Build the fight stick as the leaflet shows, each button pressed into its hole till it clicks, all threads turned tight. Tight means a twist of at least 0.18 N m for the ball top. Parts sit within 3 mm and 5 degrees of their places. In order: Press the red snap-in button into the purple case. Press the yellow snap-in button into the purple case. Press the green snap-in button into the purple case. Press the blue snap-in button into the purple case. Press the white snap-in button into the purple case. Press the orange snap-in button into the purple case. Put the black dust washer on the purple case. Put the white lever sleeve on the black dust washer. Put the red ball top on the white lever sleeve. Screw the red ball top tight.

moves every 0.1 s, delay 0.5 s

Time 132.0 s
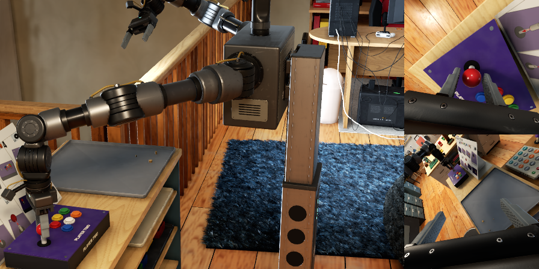C521 R434623819470557423425536556110e511608887 L389708610500600500444500583044e445623629

L500499500500442500500e500499500
L500500500500442500500e498499500
L500500500500441500500
L500500501500441500500e500500501
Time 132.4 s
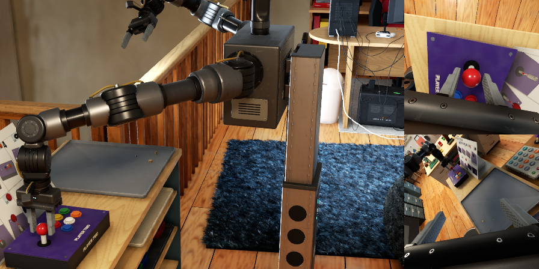C521 R433623819470557423425536556110e512608887 L389708610500600500402500520044e445623629

L501500500500441500500
L500500500500442500500e500497500
L500500500500442500500
L500500500500443500500e500498501
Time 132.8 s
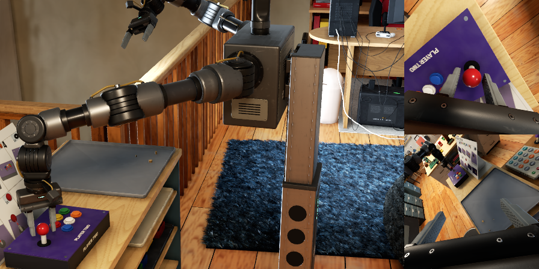C521 R434623819470557423425536556110e512608887 L389708610500600500416500446044e445623628

L501500500500442500500
L500499500501442501500e502500497
L500500500500442501500
L500500500500445500500e500501502
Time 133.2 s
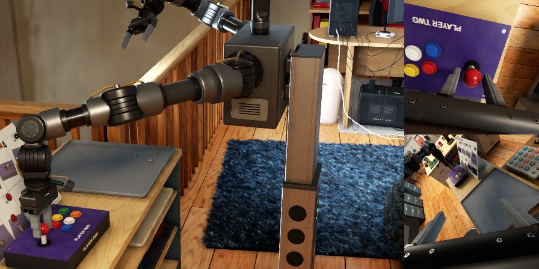C521 R434623819470557423425536556110e512608887 L389708610500600500479500402044e445623629

L501500500500464500500
L500499500500484500500
hold
L500500501500500500460
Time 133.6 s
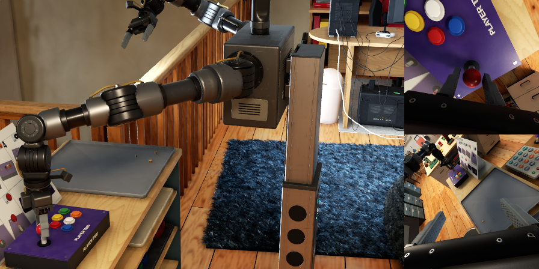C521 R433623819470557423425536556110e512608887 L389708610500600500553500415044e445624629

L501500500500500500460
L501500500500500500460
L500500500501500500466
L500500500501504500500
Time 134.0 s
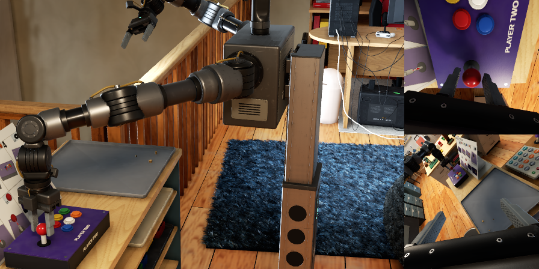C521 R433623819470557423425536556110e512608887 L389708610500600500588500453044e445624628

L500500500500523500500
L500500500500545500500
L500500500500558500500
L500500500500561500500
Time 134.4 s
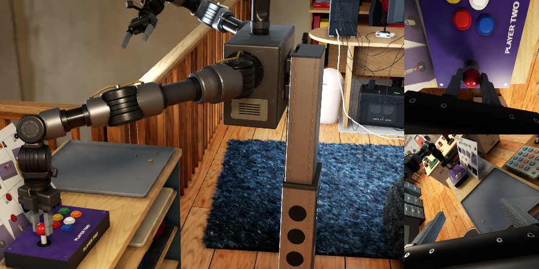C521 R434623819470557423425536556110e512608887 L389708610500600499588500453033e445624629

L500500500500562500500
L500500500500562500500
L500500500500562500500
L500500500500561500500e501497500
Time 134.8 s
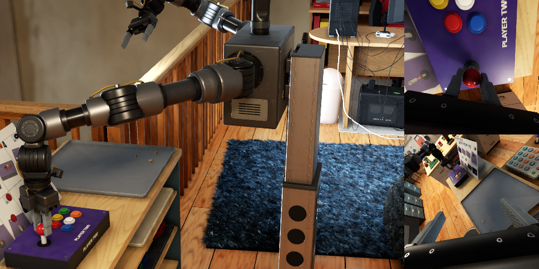C521 R434623819470557423425536556110e511608887 L389708610500600500572500431033e445623629

L500500500500561500500
L500500500500561500500e501501501
L500500501500562500500
L500500501500562500500e499502500
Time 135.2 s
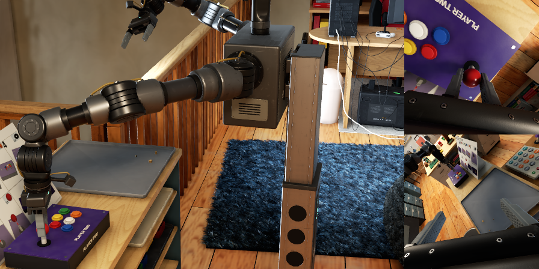C521 R434623819470557423425536556110e511608887 L389708610500600500498500400033e446621628

L500500501500562500500
L500500501500562500500e500502501
L500500501500562500500
L500500501500562500500e500502501
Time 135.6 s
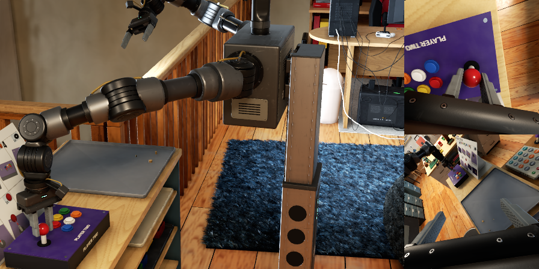C521 R434623819470557423425536556110e512608887 L389708610500600500426500433033e446619627

L500500501500563500500e500501501
L500500501500562500500e500501501
L500500501500562500500e500501500
L501500501500562500500
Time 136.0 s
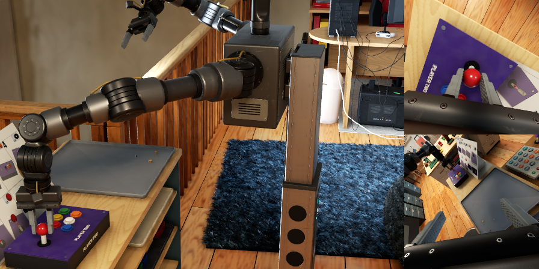C521 R433623819470557423425536556110e511608887 L389708610500600500400500509033e446619627

L501500500500562500500e501503500
L501500500500562500500
L501501500500561500500e501501501
L500501500500558500500
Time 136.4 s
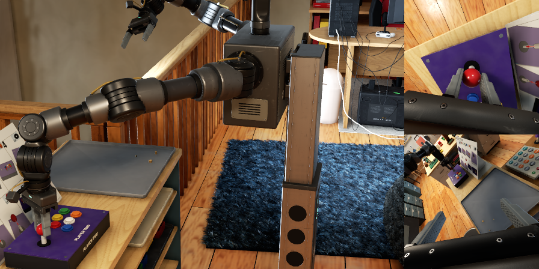C521 R433623819470557423425536556110e511608887 L389708610500600500439500579033e446619628

L500501500500540500500e500501501
hold
hold
hold
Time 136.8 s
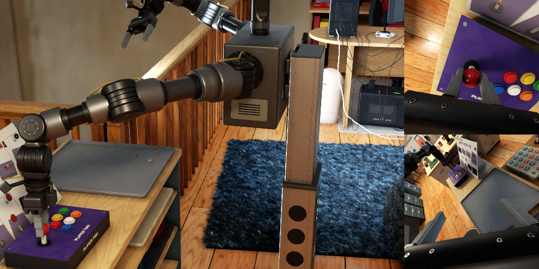C521 R433623819470557423425536556110e511607887 L389708610500600500517500599033e446620628

L501500500500501500527
hold
hold
hold
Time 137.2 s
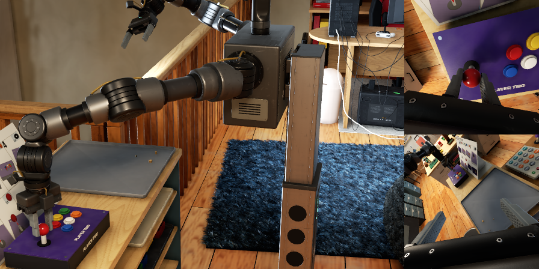C521 R434623819470557423425536556110e512608887 L389708610500600500565500576033e446620628

L500500500
hold
L500499500
L500495500
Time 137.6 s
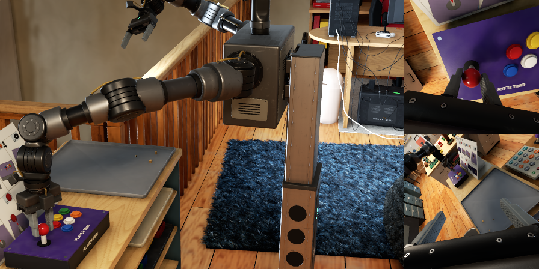C521 R433623819470557423425536556110e512608887 L389708610500600500566500576043e446620628

L501488500
L504478502
L509469505
L519463510
L528462515
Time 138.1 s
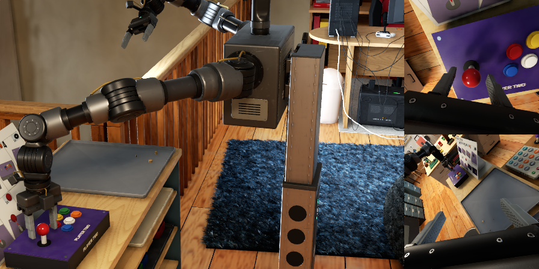C521 R433623819470557423425536556110e512608887 L389708610500600500566500575060e446620628

L532466516
L529472515
L521480511
L513488507
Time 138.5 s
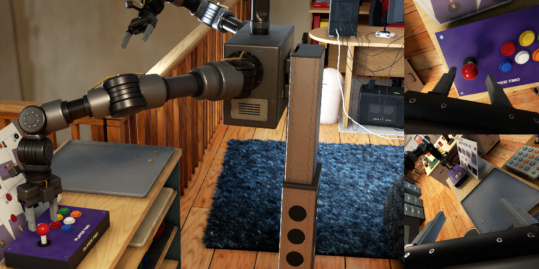C521 R433623819470557423425536556110e512608887 L390701610500600500566500575060e448614624

L506495504
hold
hold
hold
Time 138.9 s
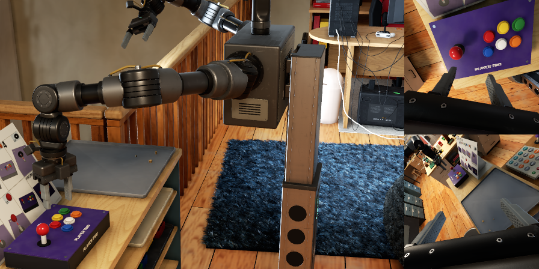C521 R434623819470557423425536556110e511608887 L401688616499600500566501575060e460607612

hold
hold
hold
hold
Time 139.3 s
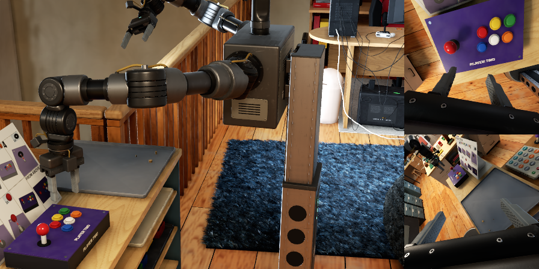C521 R433623819470557423425536556110e512608887 L404685618500600500566500575060e463606610

hold
hold
hold
hold
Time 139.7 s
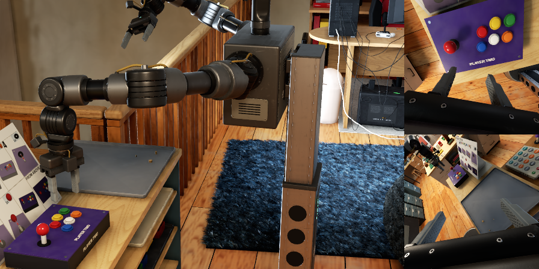C521 R434623819470557423425536556110e512608887 L405685618500600500566500575060e463606610

hold
hold
hold
hold
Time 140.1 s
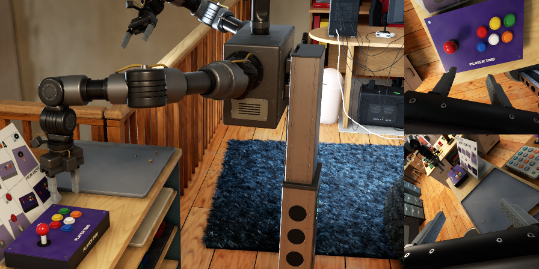C521 R433623819470557423425536556110e512608887 L405685618500600500566500575060e463606610

done
